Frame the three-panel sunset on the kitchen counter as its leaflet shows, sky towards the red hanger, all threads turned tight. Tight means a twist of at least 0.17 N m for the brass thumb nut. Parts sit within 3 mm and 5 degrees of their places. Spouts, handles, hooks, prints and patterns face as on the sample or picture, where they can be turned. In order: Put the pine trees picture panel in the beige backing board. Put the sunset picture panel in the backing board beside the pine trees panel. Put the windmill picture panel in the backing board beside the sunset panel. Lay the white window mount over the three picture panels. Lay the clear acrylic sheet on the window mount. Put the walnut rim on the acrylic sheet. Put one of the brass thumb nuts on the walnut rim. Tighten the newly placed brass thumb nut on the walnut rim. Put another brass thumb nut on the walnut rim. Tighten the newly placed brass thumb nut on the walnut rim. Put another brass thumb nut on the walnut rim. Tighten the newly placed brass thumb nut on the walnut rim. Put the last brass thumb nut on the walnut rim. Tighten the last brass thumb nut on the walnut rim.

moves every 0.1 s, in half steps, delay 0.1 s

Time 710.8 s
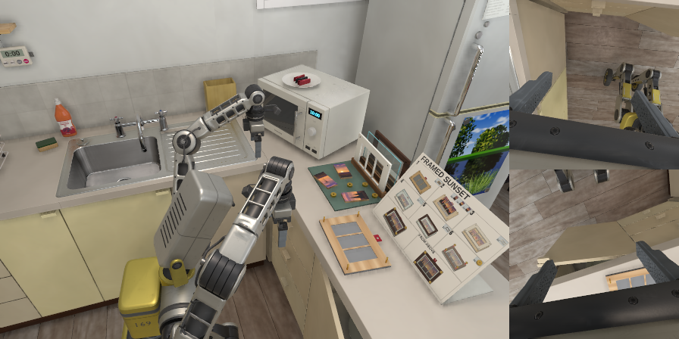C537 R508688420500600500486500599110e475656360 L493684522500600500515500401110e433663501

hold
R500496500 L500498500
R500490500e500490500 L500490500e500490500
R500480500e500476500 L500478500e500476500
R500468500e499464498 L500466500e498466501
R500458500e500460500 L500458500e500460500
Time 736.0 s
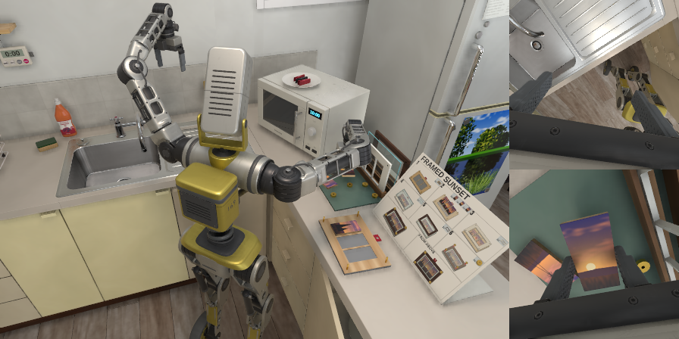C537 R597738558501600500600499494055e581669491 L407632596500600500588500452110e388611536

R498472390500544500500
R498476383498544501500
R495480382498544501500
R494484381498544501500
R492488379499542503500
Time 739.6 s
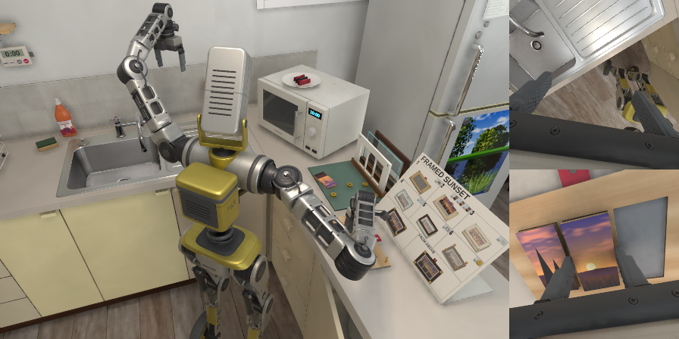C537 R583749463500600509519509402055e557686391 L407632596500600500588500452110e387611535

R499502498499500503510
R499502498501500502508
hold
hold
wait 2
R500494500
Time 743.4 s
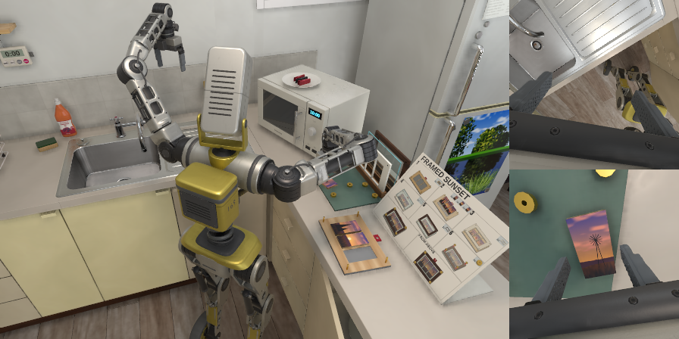C537 R573744554500600500412500452070e583663487 L407632596500600500588500452110e387611535

R500532500
R500522500
R500512500
R500506500
hold
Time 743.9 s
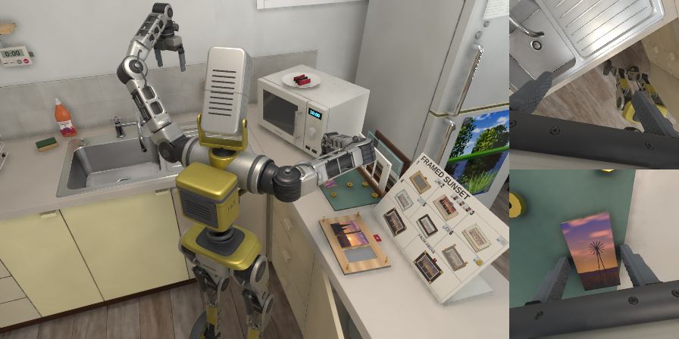C537 R573750554500600500412500452070e583667488 L407632596500600500588500452110e387611535

hold
R500498500500500500460
R500498500500500500460
R500500500500500500460
R500500500500500500490
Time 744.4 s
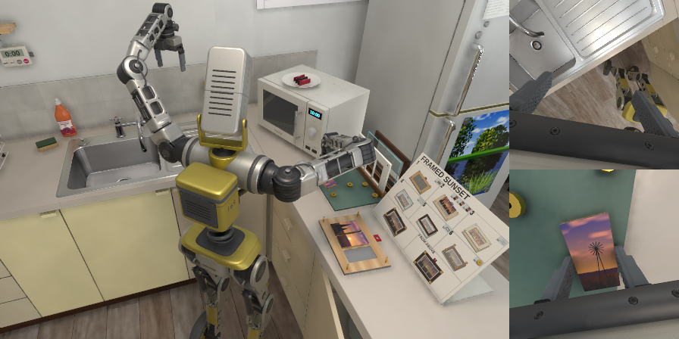C537 R573751554500600500412500452055e583667488 L407632596500600500588500452110e387611535

R500500500500500500490
R500500500500500500490
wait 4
R500494500
R500490500
R500480496500498500500
R503472486500494500500
R508464468500488500500
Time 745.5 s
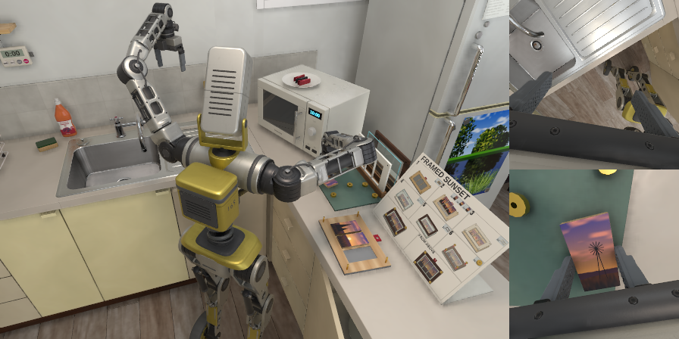C537 R573747553500600501413501451055e583665487 L407632596500600500588500452110e387611535

R513462449500482500500
R518464425498474501500
R522466405498468501500
R526470393500464500500
R524474385498462501500
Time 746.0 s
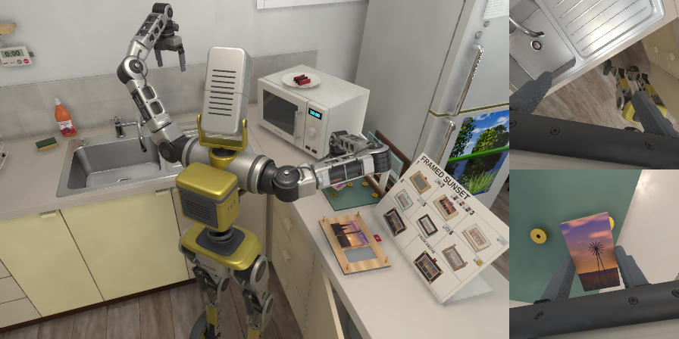C537 R578738534500600501426501433055e590660470 L407632596500600500588500452110e387611536

R523478381498460501500
R523482381498460501500
R520486380497460499500
R518490379497460499500
R517496377498460501500
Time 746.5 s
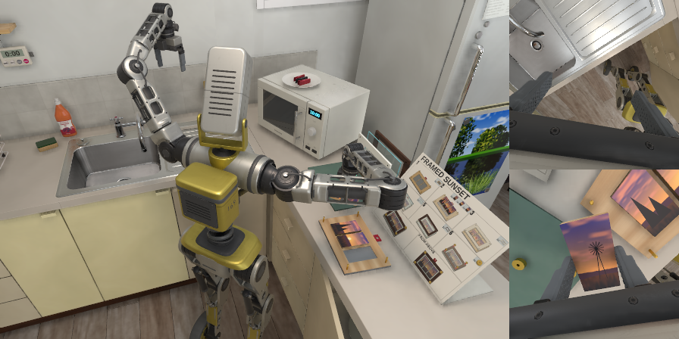C537 R583732502500600501456501410055e590666434 L407632596500600500588500452110e387611536

R515502378498458501500e436572373
R513508379500458500500
R511514378498460501500
R507520379497460499500
R506524387497462499500e400538424
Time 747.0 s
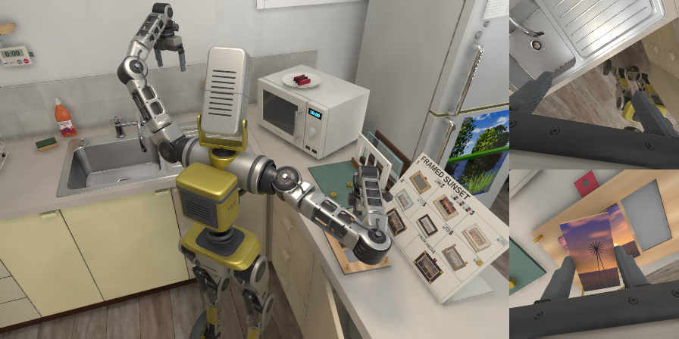C537 R586734469500600501492501400055e571684402 L407632596500600500588500452110e388611536

R504524403497468499500e409528441
R502522423497474499500e427514457
R500516450498482501500
R501510471500488500500
R501506487
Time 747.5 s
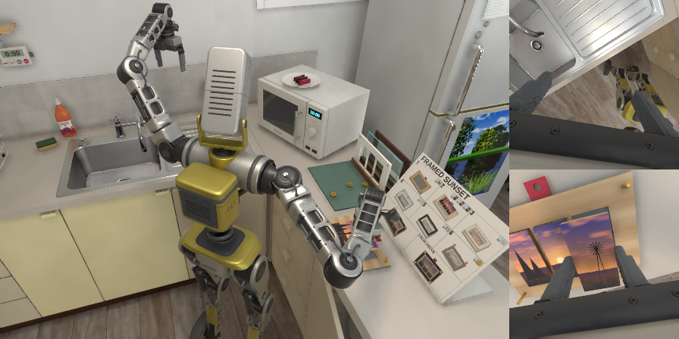C537 R586740449500600500517500401055e549690388 L407632596500600500588500452110e387611536

hold
hold
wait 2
R501512502504500500500
R501524502510500498500
R503530501512500497500
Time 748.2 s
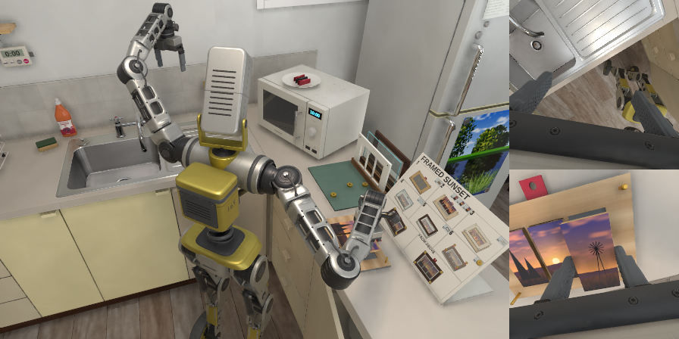C537 R586741448500600501519501402055e547690387 L407632596500600500588500452110e387611536

R503532501513500499500
R501526502e491492493
R500518500e502480495
R500510500e505482496
R499504498e503484497
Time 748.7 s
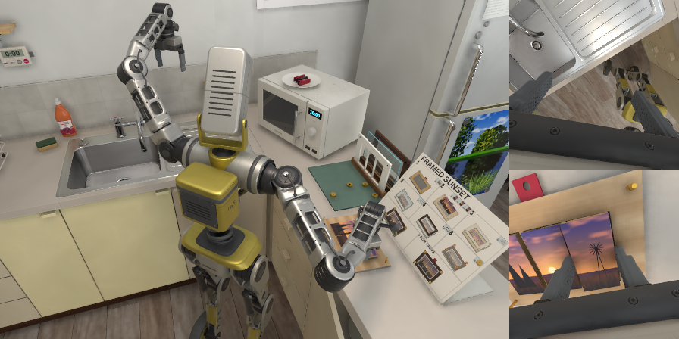C537 R587748448501600509519509402055e543690385 L407632596500600500588500452110e387611536

R498502496e503482497
R497500497e500482496
Re498490496
R499500498
R499502498499500503500
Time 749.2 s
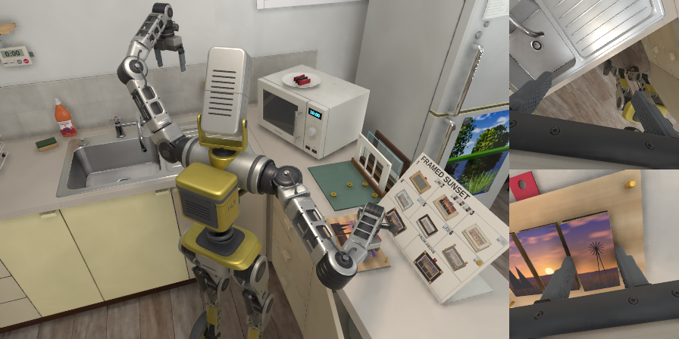C537 R586749447501600509519509402055e544686384 L407632596500600500588500452110e388611536

R499502498498500505500
R499502498
R499502498499500503510
R499502498500500500508
R500500500500500500500
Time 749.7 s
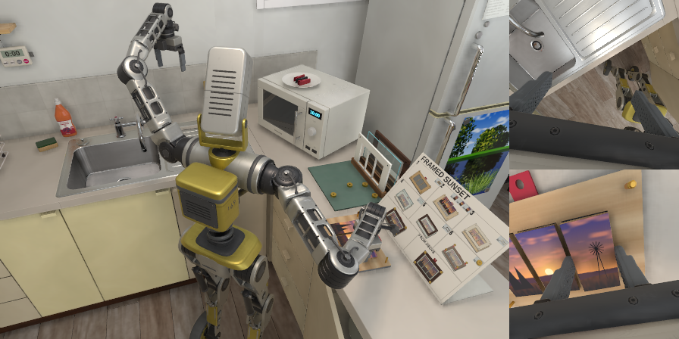C537 R586750447499600508518509402064e545685385 L407632596500600500588500452110e388611536

R500500500
hold
hold
R500496500
R500490500
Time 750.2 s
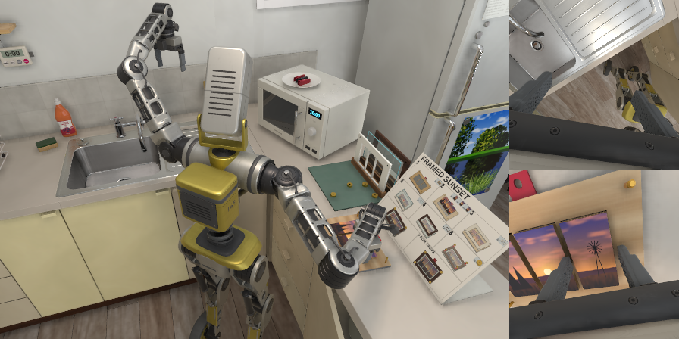C537 R586750447499600508518509402063e545685385 L407632596500600500588500452110e388611536

R501480502500498500500
R502470506499494498524
R506460519497484497500
R512454532493474494500e543492519
R519452549490458491500e563488530
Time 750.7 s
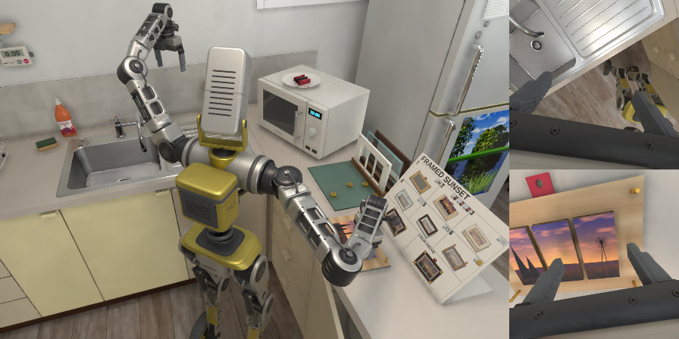C537 R587742450500600507527507404087e547684385 L407632596500600500588500452110e388611536

R523454564488444488500e582480548
R526460576485434485500e592474561
R527466582484430483500e589474570
R526470587484426483500e583472575
R526474585484426483500e571472578
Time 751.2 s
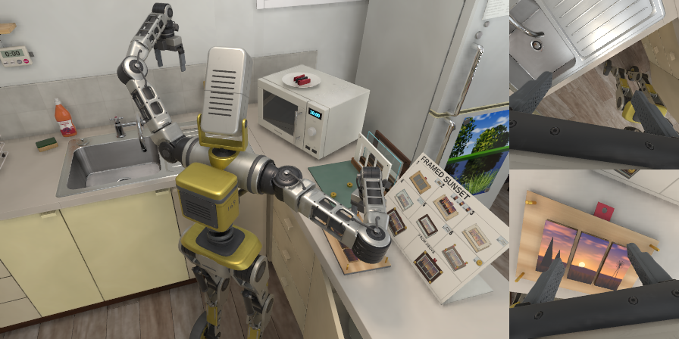C537 R594731469512599496574488434087e569678398 L407632596500600500588500452110e388611536

R521478585484426483500e561476581
R522480586483426481500
R519484585481426482500
R518484586479428481500
R518486586479428481500
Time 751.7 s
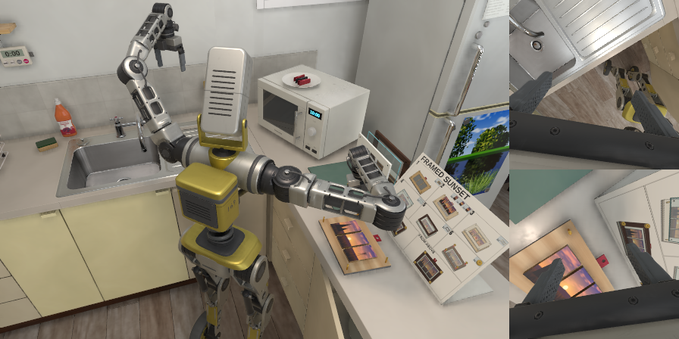C537 R600725492532595495595468501087e585671421 L407632596500600500588500452110e388611536

R518486588479428481500e521480580
R516488589476430480500
R515488590473430479500
R513490590471430478500
R514488592471430478500
